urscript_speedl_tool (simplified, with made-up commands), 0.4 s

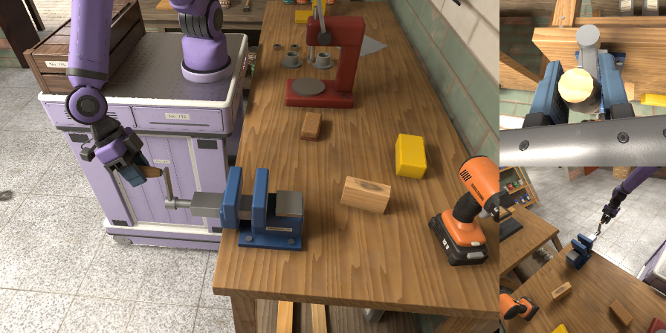R -266 555 553, 45 86 -23, 10 21 97, 30. Camera 1584, -2 69 72, 100 2 0

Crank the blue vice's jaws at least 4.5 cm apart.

speedl(in_tool([0.096, 0.207, 0.171, 0.00, 0.02, 0.00]), a=5)
rq_move(187)
